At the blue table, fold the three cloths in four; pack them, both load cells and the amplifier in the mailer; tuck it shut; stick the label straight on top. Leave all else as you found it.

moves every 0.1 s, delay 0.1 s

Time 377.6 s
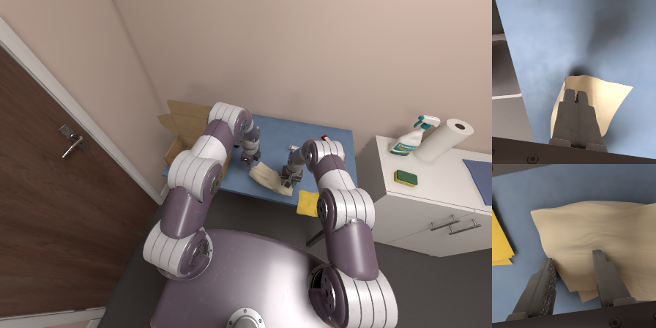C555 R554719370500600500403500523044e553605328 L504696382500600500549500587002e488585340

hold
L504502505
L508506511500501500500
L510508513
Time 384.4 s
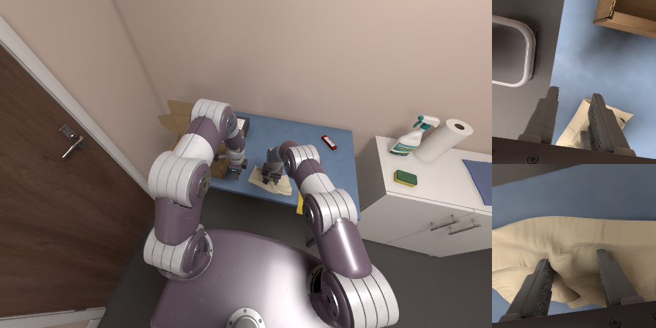C555 R531719374501600500404500527052e539610328 L489696369500600500520500598037e479578336

R502504497500500500490
R502503497500500500492
R502503497500500501490
R502503497
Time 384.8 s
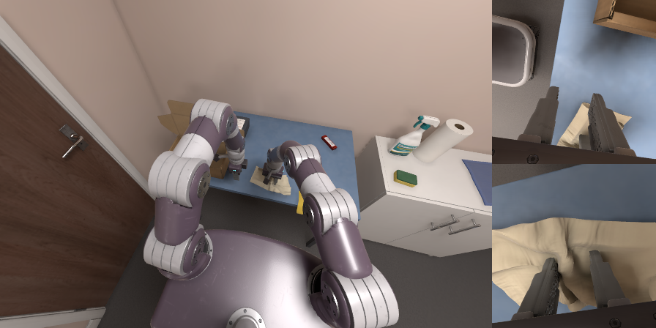C555 R532719374501600501404501527033e539610328 L489696369500600500520500598037e479578336

R502503497499500501490
R503503497499500500490
R502503497500500500492
R502503497
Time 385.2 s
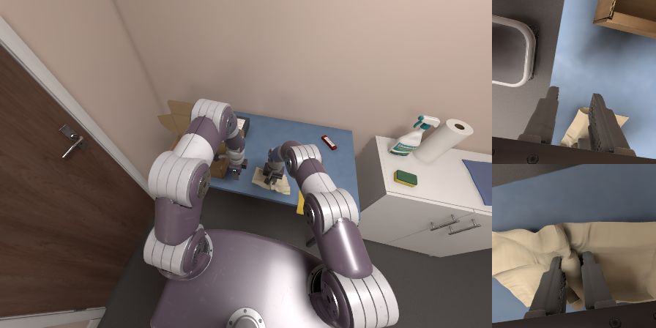C555 R533719374501600500404501527016e540610328 L489696369500600500520500598037e480578336

R502503497500500500493
R503503497
R503503497500500500495
R503503497500500500495
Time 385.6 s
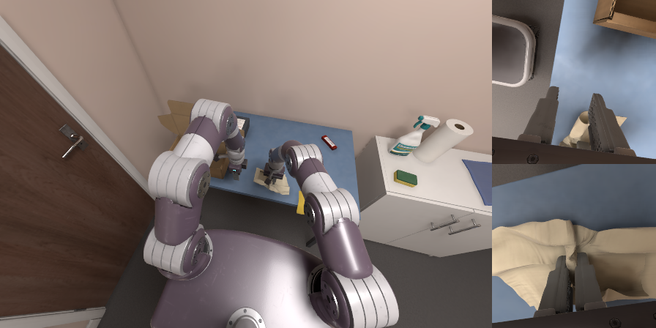C555 R533719374501600500404500527010e540609328 L489696369500600500520500598037e480578336

hold
R502503497
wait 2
R501488497499499500500
R501474498499497500500
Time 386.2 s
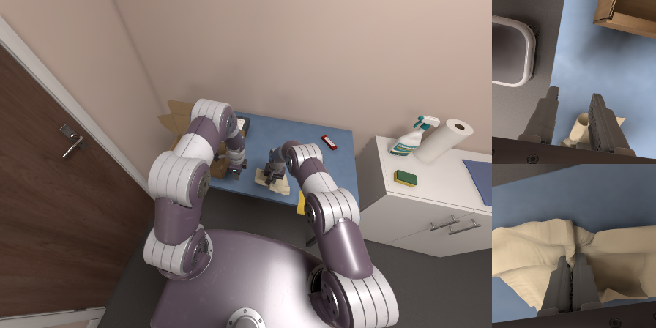C555 R534719373500600501404500527007e541609328 L489696369500600500520500598037e480578336

R500464500500495500500
R501463499500493500500
R501462500500491500500
R502463500499489500500
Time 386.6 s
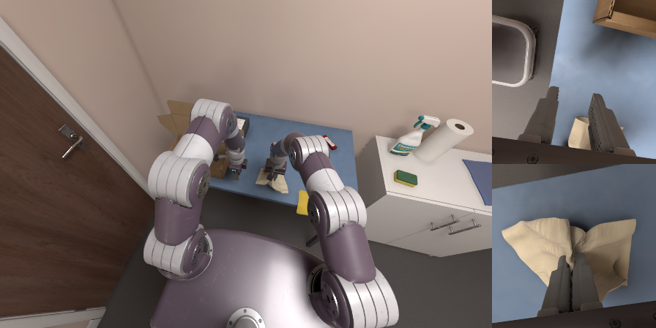C555 R534707373500600501402500520006e541598326 L489696368500600500520500598037e479578335

R502468500499488500500
R502475500500487500500
R502484500500485500500
R502491500500484500500
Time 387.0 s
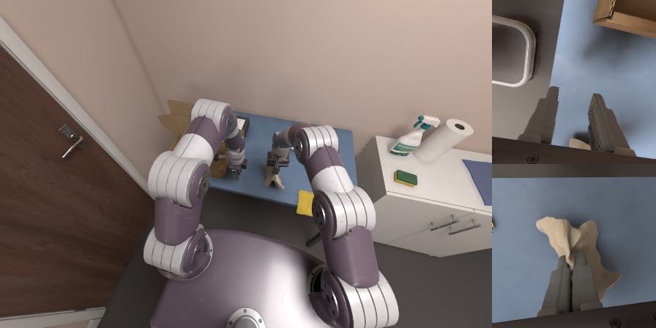C555 R534694373500600500400500504006e542588324 L489696368500600500520500598037e479578335

R502495500499483500500
R502495500499483500500
R502495500500483500500
R502495501500484500500
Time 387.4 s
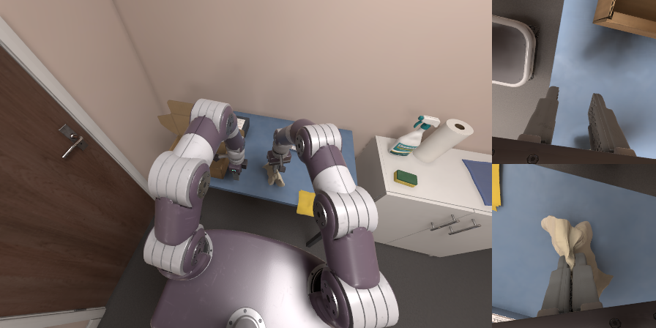C555 R535691374500600500402500479006e542586324 L489696368500600500520500598037e479578335

R502495500500483500500
R502495500500483500500
R502495500500483501500
R502495501500484501500
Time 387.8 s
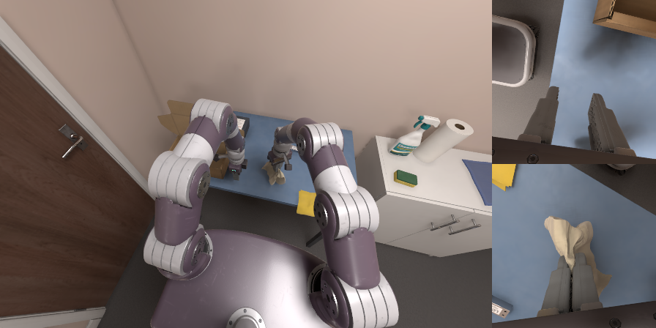C555 R536689374501600500410500456006e543585324 L489696368500600500520500598037e479578335

R502495500500483500500
R502495500500483500500
R502495501501483500500
R503496502501483500500
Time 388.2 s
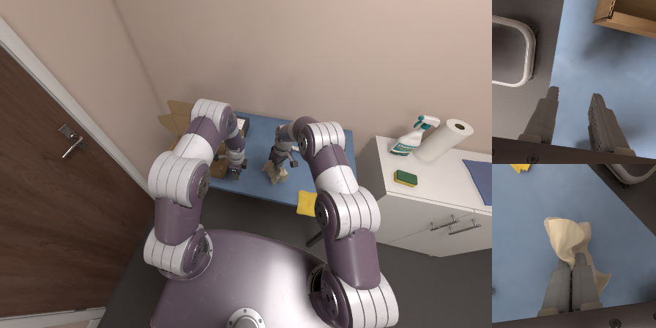C555 R537688375500600500422500438006e543584323 L489696368500600500520500598037e479578335

R504497504502483500500
R505498505502484500500
R505499506503484500500
R506499506503484500500
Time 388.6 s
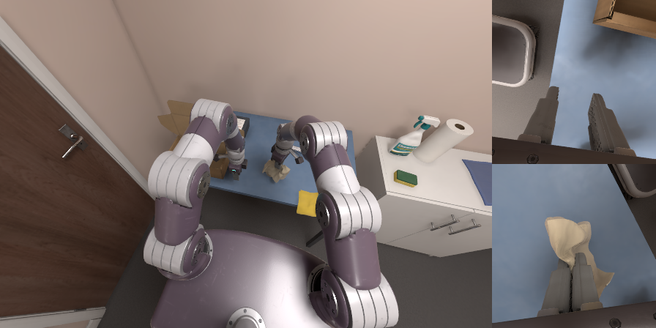C555 R538687377500600502439501421006e544584323 L489696368500600500520500598037e479578335

R506498506503483500500
R505498506503483499500
R505499506503484499500
R505499505503485499500
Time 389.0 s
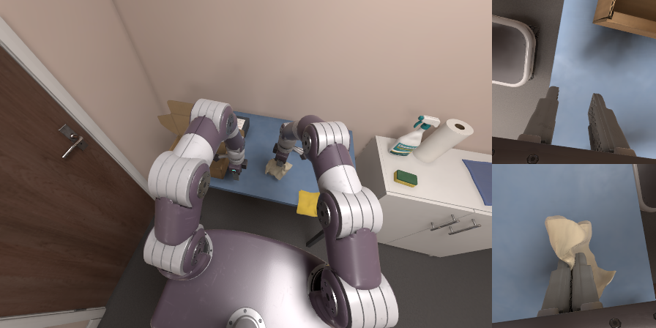C555 R540686380500600506463505407006e546584324 L489696368500600500520500598037e479578335

R503499503502490499500
hold
hold
hold
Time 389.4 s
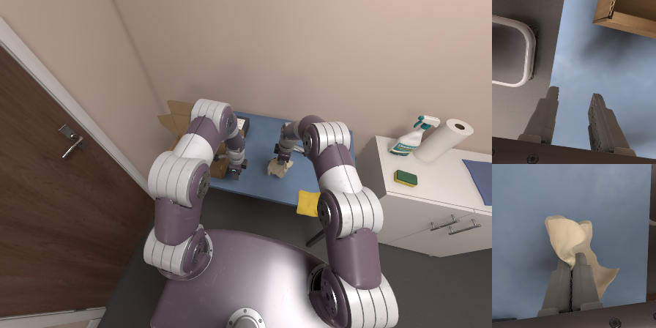C555 R541686382500600508477508403006e546584324 L489696368500600500520500598037e479578335

hold
hold
hold
hold
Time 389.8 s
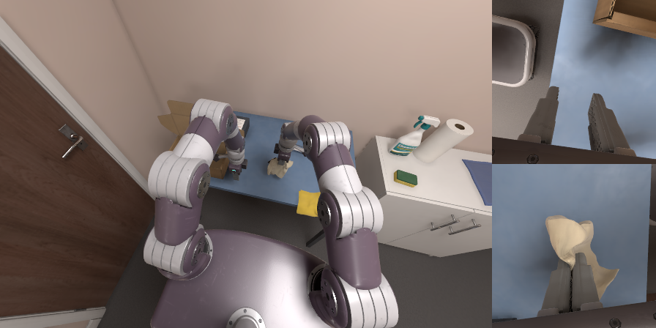C555 R541686382500600509476508403006e546584324 L489696368500600500520500598037e479578335

hold
hold
hold
hold
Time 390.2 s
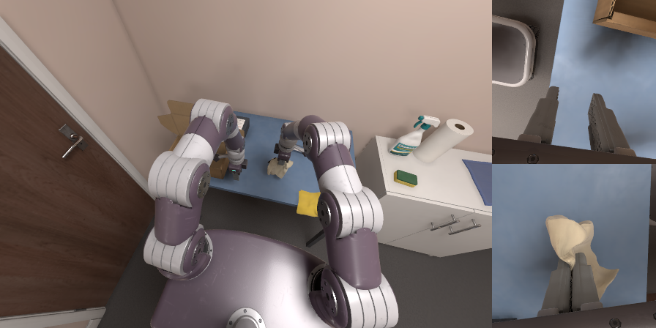C555 R541686382500600509476508403006e546584324 L489696368500600500520500598037e479578335

hold
R501499501501500501500
R503500508507500501500
R504502515514500501500
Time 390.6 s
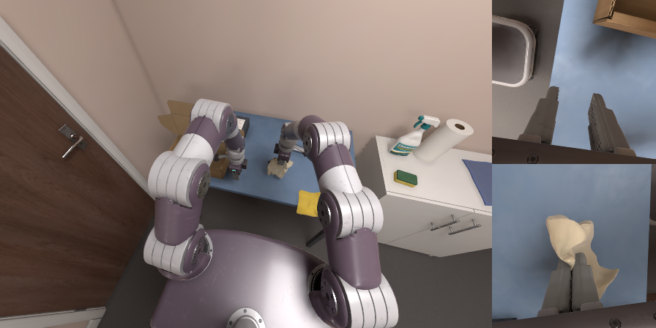C555 R542686382500600509476509403006e546584324 L489696368500600500520500598037e479578335

R505502519518500501500
R505501520519500501500
R505502519518500500500
R505503518518500500500
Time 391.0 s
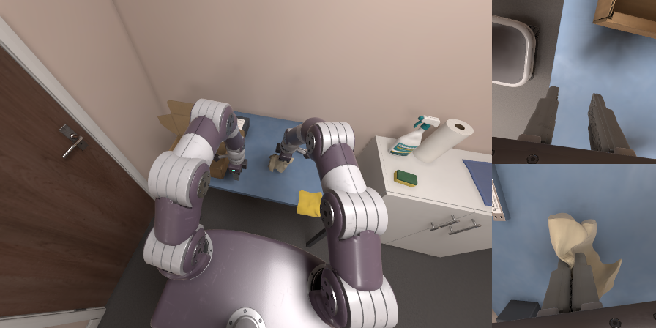C555 R543688390498595531476529408006e548583323 L489696368500600500520500598037e479578335

R504504514516500500500
R503504511514500500500
R502504509513499500500
R502505508514500500500
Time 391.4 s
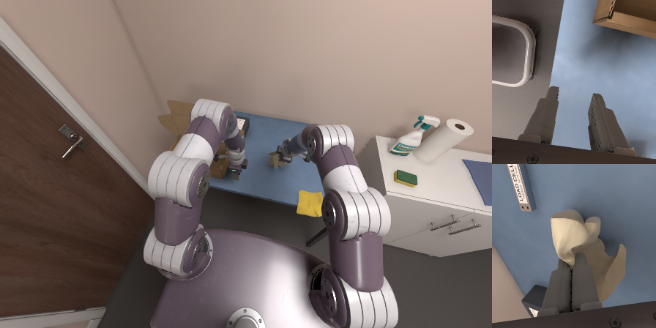C555 R545690396498586551476549416006e549586323 L489696368500600500520500598037e479578335

R502507508515501500500
R502506506514500500500
R501505503512500500500
R499504501510499501500
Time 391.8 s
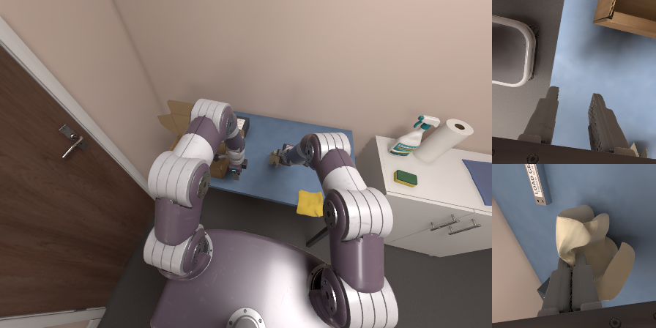C555 R546692400497575567476564427006e549592322 L489696368500600500520500598037e479578335

R499504498509500501500
R498506486508500501500
R495510473508500501500
R493512467507499501500
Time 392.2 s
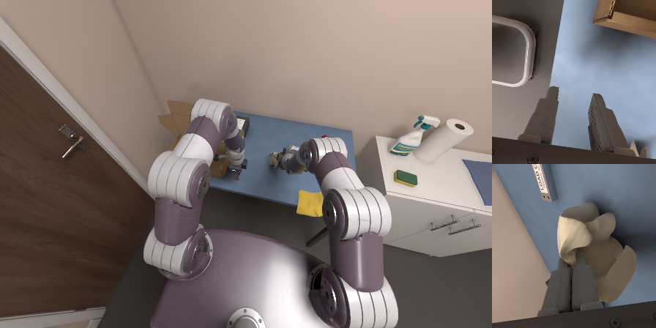C555 R545695398497565576475573436006e549596322 L489696368500600500520500598037e479578335

R492513466507499502500
R492514466507499502500
R492515467507499502500
R492515467506499502500
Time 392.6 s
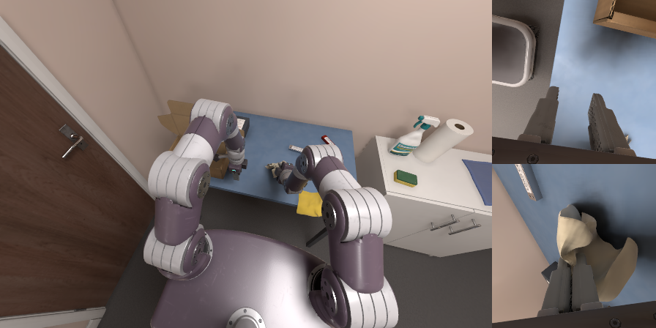C555 R542700385494557582474578444006e547601320 L489696368500600500520500598037e479578335

R492515467506499503500
R492515467506499503500
R492515467506499503500
R492514467506498503500
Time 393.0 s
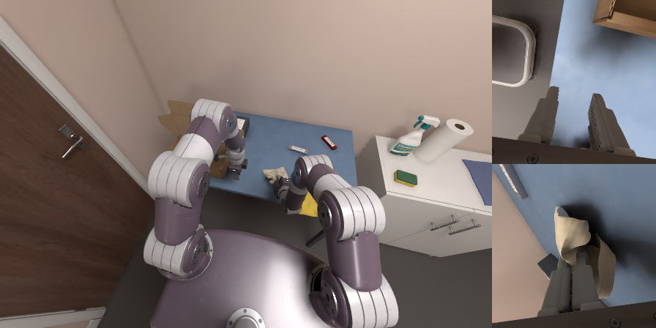C555 R539707372491550586472582450006e545610318 L489696368500600500520500598037e479578335

R492513466507498504500e504528432 Le500501502
R492511466507498504500e504526434 Le500500503
R492508460507498505500e501524452 Le500500503
R492508457506497505500e496522485 Le500500503
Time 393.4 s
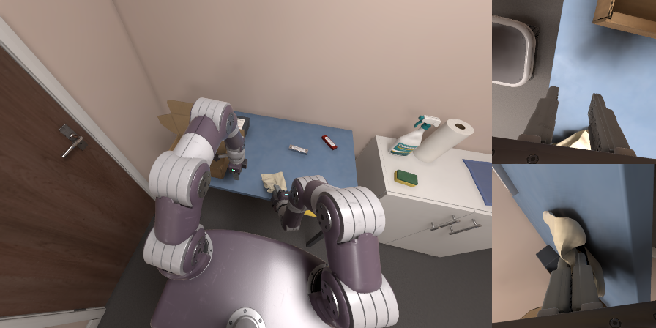C555 R536712359487541590469585457006e544620303 L489696368500600500520500598037e479577335

R493508467504497504500
R495505480503498503500
Re497505502 Le500502497
hold
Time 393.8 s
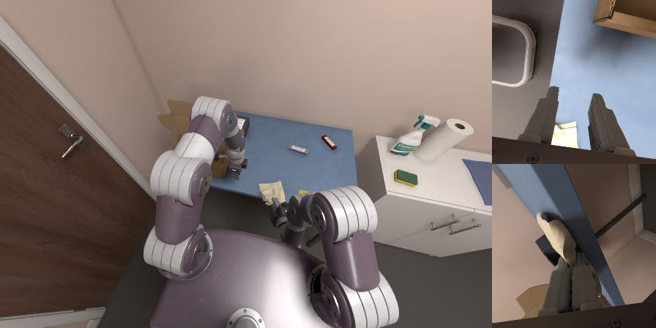C555 R533715346482534592465585461006e542627298 L489696369500600500520500598037e480577336

hold
hold
R500499500500502494500
R500498500501503488500
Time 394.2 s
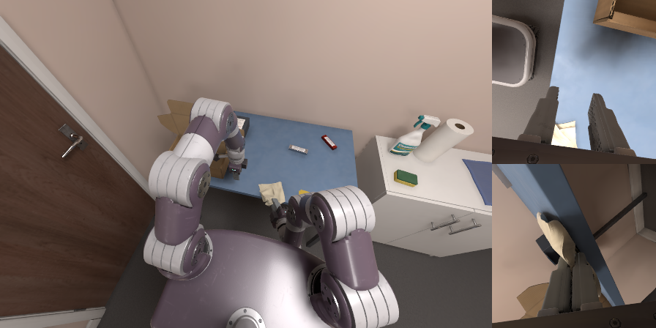C555 R533715346482534592465585462006e542628299 L489696369500600500520500598037e479578336

R500498500501503486500
R500498500501504486500
R500498501501504486500
R500498500501504486500
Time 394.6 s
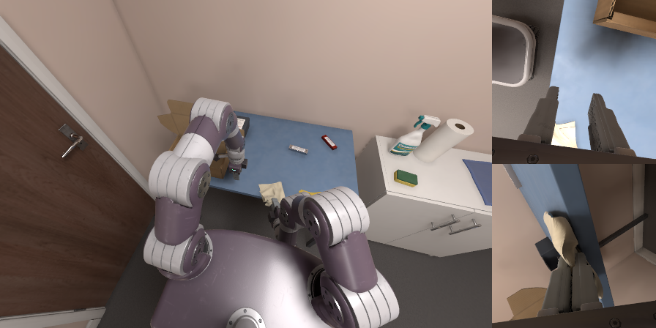C555 R533715346492535593479591464006e535626298 L489696369500600500520500598037e480578336

R501498500501504486500
R500498500501504487509
R500497499501503491500
R500496497500503496515
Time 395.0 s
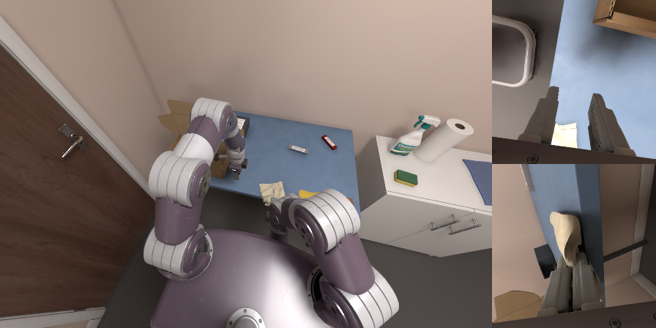C555 R533714347504535594495594466015e528626296 L489696369500600500520500598037e480578336

R500495495499503500500
R500495493498502501500
R500497489498501500500
R500497486498501500500
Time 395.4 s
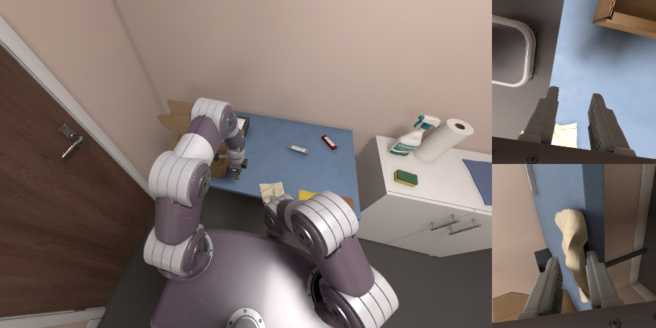C555 R533713345508535593497594465030e525624295 L489696369500600500520500598037e480578336

R500498489e490499503
R500499495e488502513 Le500501501
Re489505516 Le500500502
Re490504516 Le500500503
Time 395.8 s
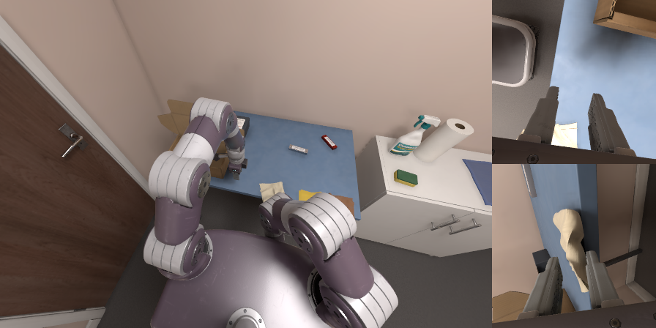C555 R532712341509538592496593463030e521623296 L489696369500600500520500598037e480577336

R500499499500500500503e491504514
R501498491499500500500e492500505
R501497483497500500500e490496498
R501497486e493496496
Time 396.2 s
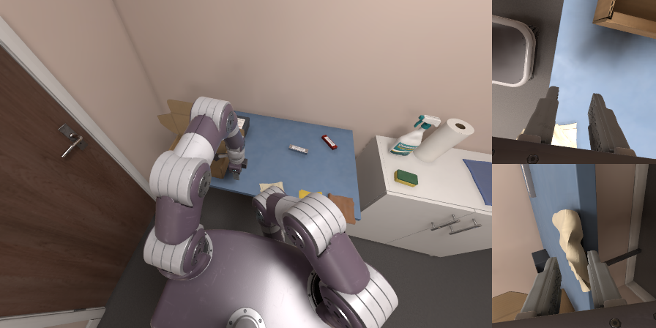C555 R533712340509539592496592462033e517624300 L489696369500600500520500598037e480577336

R500499494
hold
hold
hold
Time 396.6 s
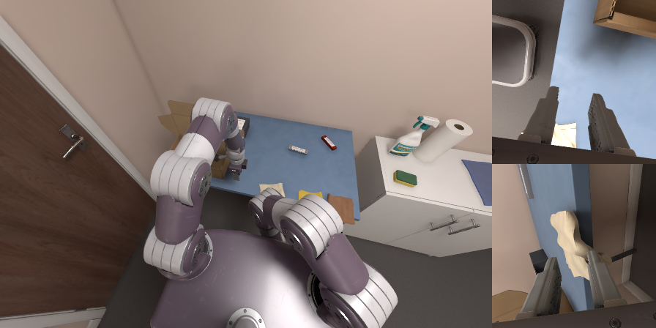C555 R533713337509540591496591460033e515624299 L489697369500600500520500598037e480578337

hold
R516499492500502500500 Le500502497
R532499486500505501503
R540500484500506501500
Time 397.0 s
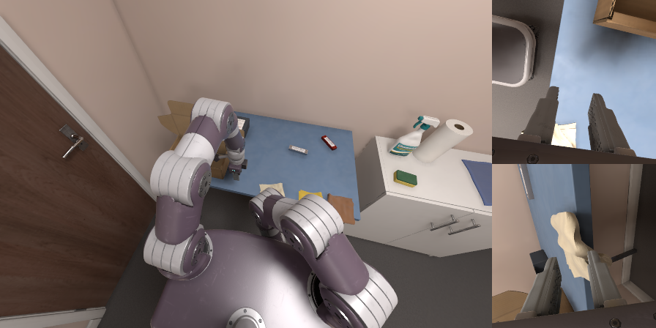C555 R533713337509540591496592460033e516625300 L489697369500600500520500598037e480578336

R540502486501506500500
R540503487501506500500
R540503488501505500500
R540504488501504499500
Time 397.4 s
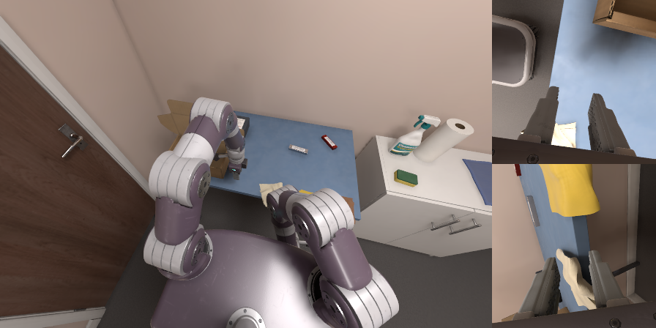C555 R551713330518540590492592461036e530628304 L489696369500600500520500598037e479577336

R540504489502503500504
R540504490
R537503491502501500500
R523501494
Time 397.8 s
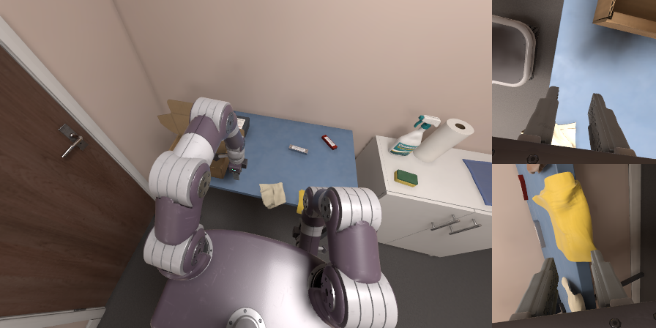C555 R568715326522539590491592462040e560632306 L489696369500600500520500598037e479577336

R508499497
hold
R499499500
hold
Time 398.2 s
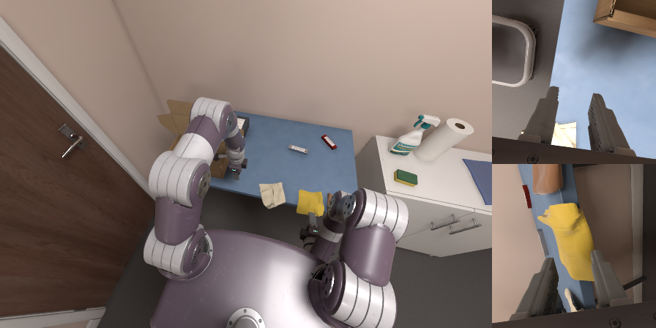C555 R574715325522537590491593464040e573633302 L489696369500600500520500598037e479577336

hold
R501504502500500500516
R501509504501500500518
R500513505
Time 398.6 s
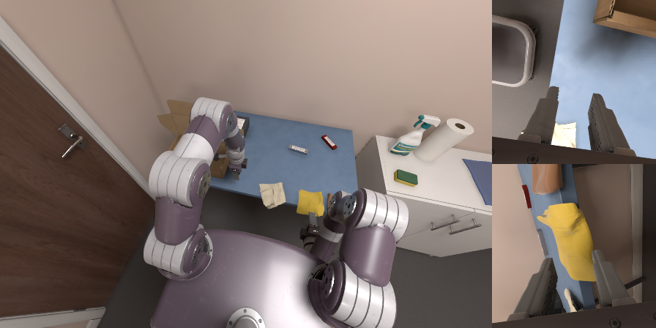C555 R574716325522538590491593463056e574634302 L489696369500600500520500598037e479577336

R501513505502500500500
R503509511502500499500
R505503518502500499500
R505499522
